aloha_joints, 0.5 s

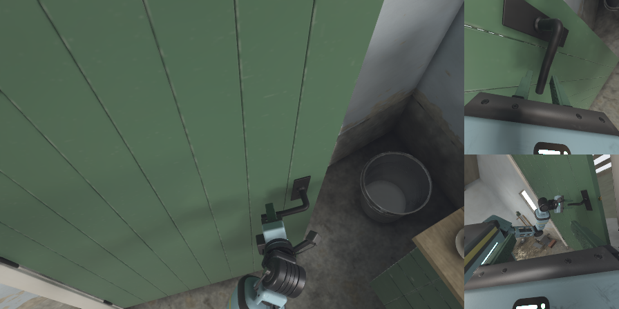R joints 76 41 -30 114 -54 58 -19, 439 -79 1190, -7 99 -7, 94 4 -34, 110. L joints 51 35 -7 122 11 -94 -47, 569 393 1019, 77 29 -57, -48 -33 -81, 35. Torso joints 430. Camera 237 339 2143, 38 15 -91, 26 -96 -5
[0.886, 0.609, -0.124, 2.131, 0.199, -1.649, -0.828, 0.32, 1.318, 0.718, -0.525, 1.983, -0.949, 1.015, -0.336, 1.00, 0.430]

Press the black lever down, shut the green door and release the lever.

[0.888, 0.611, -0.119, 2.133, 0.209, -1.649, -0.833, 0.00, 1.317, 0.719, -0.525, 1.985, -0.949, 1.014, -0.337, 1.00, 0.430]
